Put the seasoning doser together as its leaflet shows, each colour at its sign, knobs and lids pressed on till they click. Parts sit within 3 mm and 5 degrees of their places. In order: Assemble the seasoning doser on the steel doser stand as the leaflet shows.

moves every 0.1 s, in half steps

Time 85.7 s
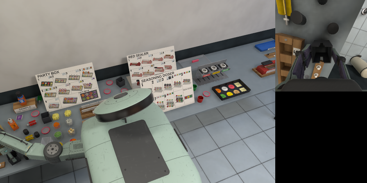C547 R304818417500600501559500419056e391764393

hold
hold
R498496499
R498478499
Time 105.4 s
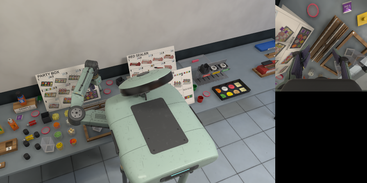C547 R424788529501600502584500445070e414746439

R395510464500520500500e502510459
R395512464500520500500e499520467
R394514466502520501500e498522476
R396512467502520501500e499518483
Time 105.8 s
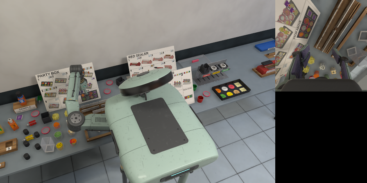C547 R401791521503600503574500433070e415750432

R397514465499520502500e498516492
R394514463499518502500e498514496
R395514464499518502500e497510505
R397514465498518503500e498510508
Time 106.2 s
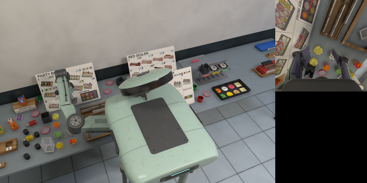C547 R379794512503600502564500423070e414753431

R397516465498518503500e497506517
R397516465500518504500e495504523
R394516466500518504500e495506532
R393516465500518504500e495502544
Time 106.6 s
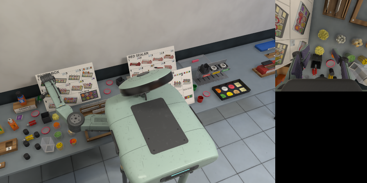C547 R357797504503600501553500415070e413754436

R398520468498518503500
R404524470497518505500
R414526476499516506500
R444524485500510504500
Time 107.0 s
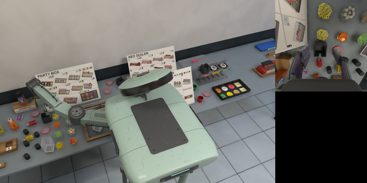C547 R337802497502600500542500409070e412756450

R469520493
R487512499
hold
hold
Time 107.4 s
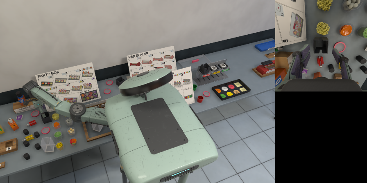C547 R333805495501600500541500409070e412757455

hold
R499500502
hold
R501500503500502500500
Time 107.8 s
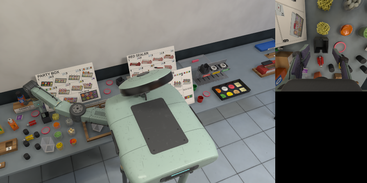C547 R333805495500600500541500409070e412757455

hold
R500500500
R500504500
R502520501
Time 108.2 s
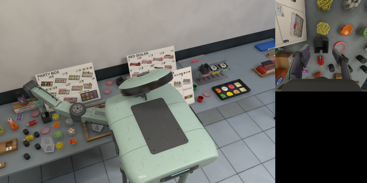C547 R333805495500600500540500408070e412757455

R503536502
R502546501
R500546500
R500540500e497514489
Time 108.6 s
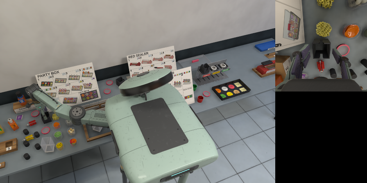C547 R333814496500600500540500408070e411762452

R500528500
R500514500
hold
R500500500
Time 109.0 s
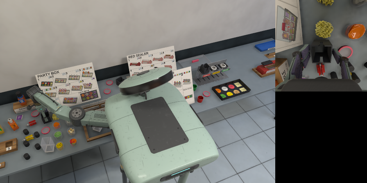C547 R333818496500600500540500408070e411763451

R500500500502500501483
R500500500
R500500500500500500500
hold
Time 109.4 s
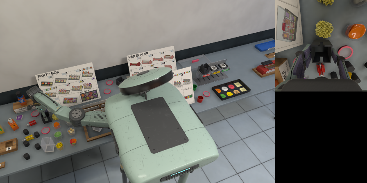C547 R333818496500600500540500408056e411763451

R500500500
hold
R500496500500500500497
R500480500
R500460500
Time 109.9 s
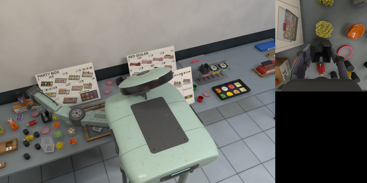C547 R333816496500600500540500408056e411763451

R500442500
R506432501
R530432509500496500500
R557436518500494500500e505466449
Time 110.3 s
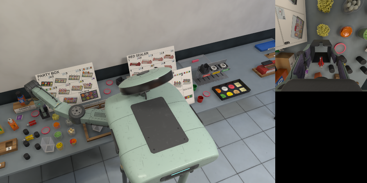C547 R336803497500600500541501409056e412757450

R579448525500492500500
R593458528498490499500
R598466532498488499500
R603474535500488500500e504490458
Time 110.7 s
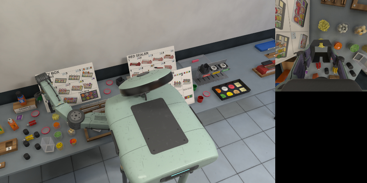C547 R354793503498600499547500412056e413752438

R601478534501488498500e505486468
R604480533501488498500e508472475
R604482533499488497500e513460482
R606484534499488497500e511466490
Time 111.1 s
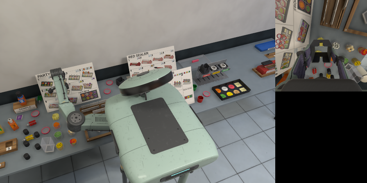C547 R375789510498600499554501416056e415746431

R606486534499488497500e507478497
R606488534501488498500e505480503
R603490535501488498500e504482509
R603488535499488497500e502484515
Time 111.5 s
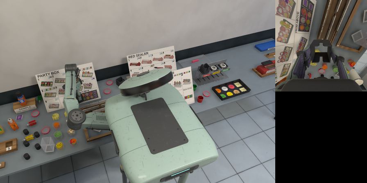C547 R397786518498600499562501421056e417742431

R606490537499488497500e503482523
R606492534501488498500e503480525
R606490534501488498500e500490535
R604490533499488497500
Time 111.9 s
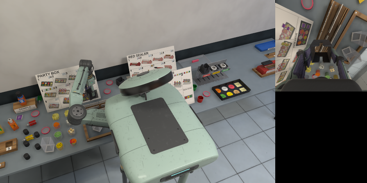C547 R419784525498600499568501427056e417738437

R603494535499488497500
R606492537500488500500e507476551
R606492534500488500500e512470554
R603494535501488498500
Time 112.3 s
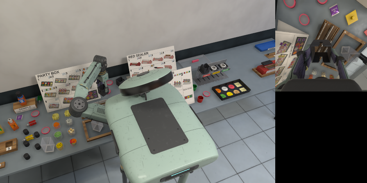C547 R441782533498600498575501433056e418733448

R603496535501488498500
R600494533500488500500e508502575
R593494528498490499500e504518578
R576496525499492497500
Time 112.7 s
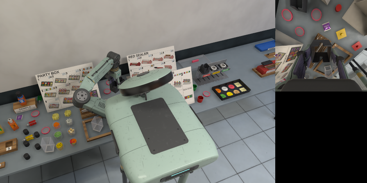C547 R462781540498600498580501440056e420733463

R556498520501494498500
R541498513501496498500
R524498507
R508500502500498500500
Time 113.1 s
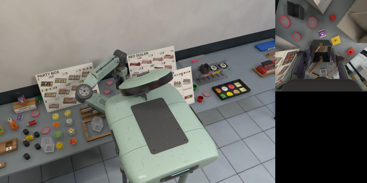C547 R471781544498600498582500443056e422732471

hold
R500500500
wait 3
R502500501
hold
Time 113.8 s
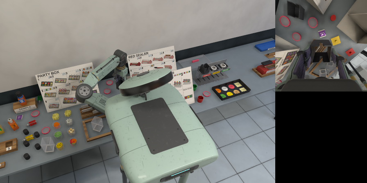C547 R471781544498600498582500443056e422732471

hold
hold
B500498500
B500495500
B500491500
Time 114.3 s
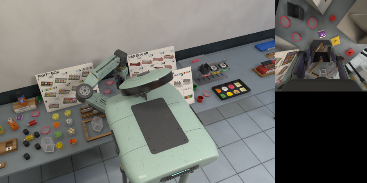C547 R472781544498600498582500443056e423732471

B500486500
B500481500
B500476500
B500472500
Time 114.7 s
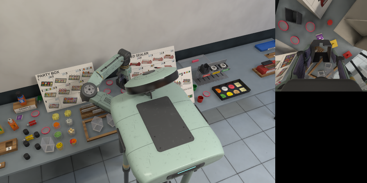C547 R479781547498600498582500443056e430732474

B501468500
B501465500
B500462500
B500460500
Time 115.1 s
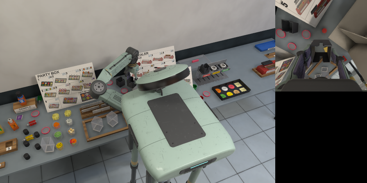C547 R493781552498600498582500443056e444732479

B500458500
B501456500
B501455500
B500456500
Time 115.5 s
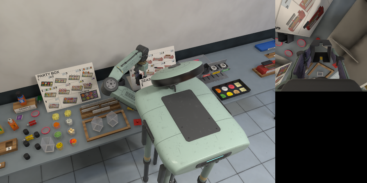C547 R510781558498600498582500443056e461732486

B500456500
B500458500
B501458500
B501461500
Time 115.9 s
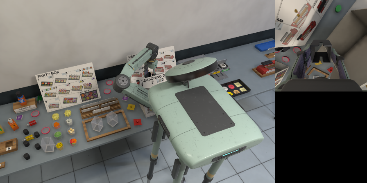C547 R527781565498600498582500443056e478732492

B500463500
B500466500
B500470500
B500473500
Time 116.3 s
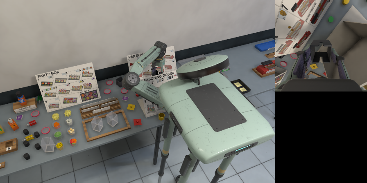C547 R541781570498600498582500443056e492732497

B500478500
B500482500
B500487500
B500493500
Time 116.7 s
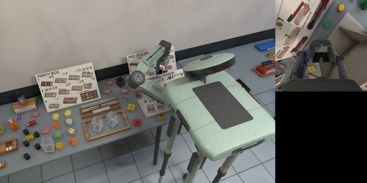C547 R548781573498600498582500443056e499732500

hold
hold
hold
hold
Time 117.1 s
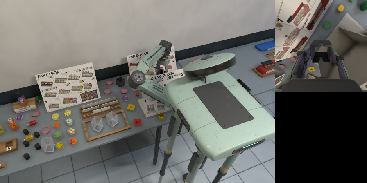C547 R549781573498600498582500443056e500732500

R504500500
R520496505499494502500
R541492513496488502500e517498545
R571488522493482503500e531500575
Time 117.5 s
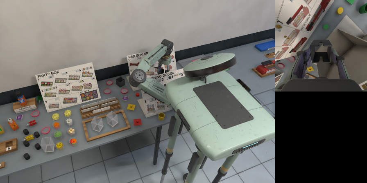C547 R553780574497600497584500446056e501731504

R593486528492476505500
R602484532491474506500e561484596
R602482532492474505500e564496595
R603482530492474502500e571492588
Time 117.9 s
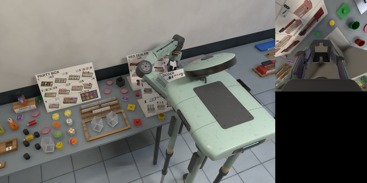C547 R573777581495599490593501462056e513729524

R605480531492474502500e579480574
R605478531495476501500e581494575
R601480531495476501500e579512574
R601480531493476500500e584506565
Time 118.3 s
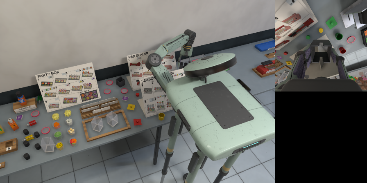C547 R595772588496598483598501480056e530728541

R603480530493476500500e592494553
R605478531496476500500e597490545
R603478530496476500500e598496539
R603480530496476500500e600500535
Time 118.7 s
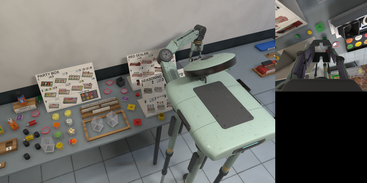C547 R616768595499597477600501498056e550727552

R605484531496476500500e603504530
R605490531498476499500e603506523
R603496530503478499500e603508516
R605504531507478500500e601510510
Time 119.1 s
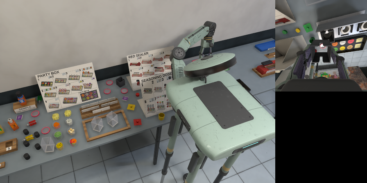C547 R639765602503597475599501515056e573729558

R604516528512478500500e593512505
R595538525520480503500e570510500
R584556520527482505500e548510499
R564566518529486506500e528510501
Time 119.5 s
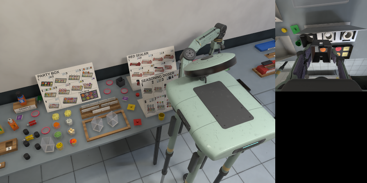C547 R659772607503599487595501530056e590731558

R549570516525490506500e520512503
R528558515517494503500
R510536511509498501500
R500516507
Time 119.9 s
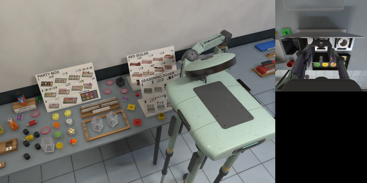C547 R666784610499600499594501535056e593734559

hold
hold
hold
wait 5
R498500499
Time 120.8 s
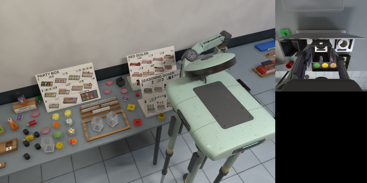C547 R666784610500600500594500535056e592734559

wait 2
R500500500
hold
R500502500500498500490
R499508506499498502490
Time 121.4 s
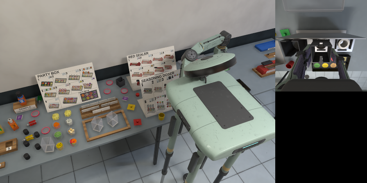C547 R666785610500600500594500535055e592734559

R495516511499498502490
R498520508
R498516503
R500512500
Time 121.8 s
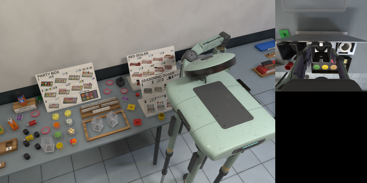C547 R665788612499600499593501536055e592736560

R500510500
R500510500
R500508500
hold
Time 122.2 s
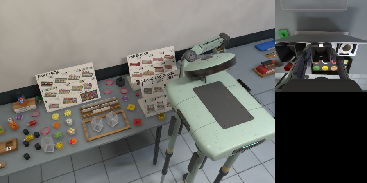C547 R665790612499600499593501536055e592737560

R500502500
hold
hold
R500502500500500500511
hold
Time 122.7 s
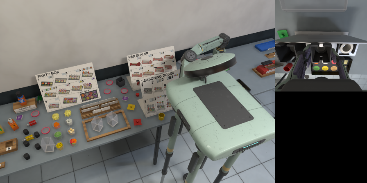C547 R665790612499600499593501536058e592737561

hold
hold
hold
hold
R500478500
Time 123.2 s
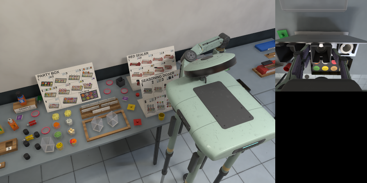C547 R665790612499600499593501536066e592737561

R500458500500500500504e506480490
R497452498500502500500e506474490
R486460496
R458470493500508500500e455488501
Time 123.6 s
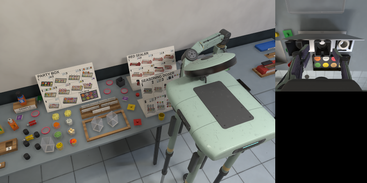C547 R663781611499600499594501535070e592733559

R426476488500514500500e417492506
R401478482500516500500e391492502
R391482478500518500500e382502501
R387486478500520500500
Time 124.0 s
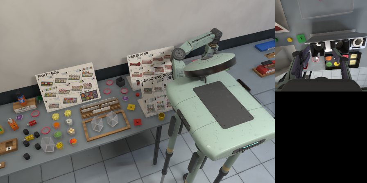C547 R643777607500600501597500523070e571732559

R386488480497520501500
R385488477497520501500
R385488477497520501500e399498466
R387490478499520502500e405496461
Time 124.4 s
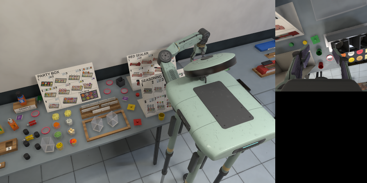C547 R618774602500600501600500508070e548732553

R389490479499520502500e411500458
R387492478497520501500e413506454
R387492478497520501500e417510452
R384492479497520501500e420512447
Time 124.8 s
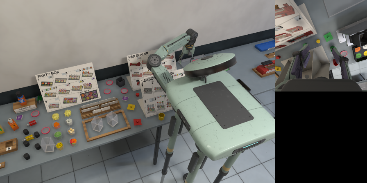C547 R595772596500600501600500493070e529733543

R387492478499520502500e427510444
R389494479499518502500e433504438
R387494478499518502500e436504435
R387494478497518501500e441512436
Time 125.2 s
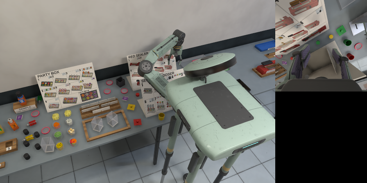C547 R571771591500600501598501480070e514734529

R386496480497518501500e446520439
R386498480497518501500e449526441
R387498478499518502500e457506432
R387500478499518502500e465492427
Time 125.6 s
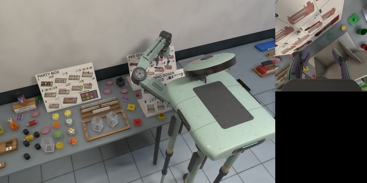C547 R547770586500600500594500467070e503738515

R387502478499518502500e470500435
R389506479499516502500e474504439
R386510480499516502500e478504444
R386512480496514502500e484496446
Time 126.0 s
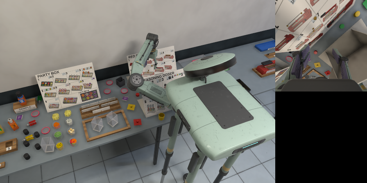C547 R523772581499600499589500455070e497738501

R392516481496512502500e489492449
R393524484498512503500e488502458
R390530485499512502500e486518468
R392534493499514502500e487528483
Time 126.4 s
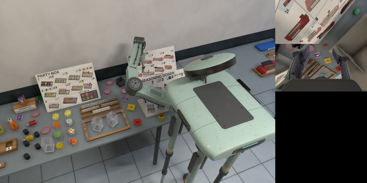C547 R500777577499600498585500447070e495739493

R392540500499516502500e489530495
R398546513499518502500e492530509
R403552525502520501500e495532523
R415556544503524502500e500534542
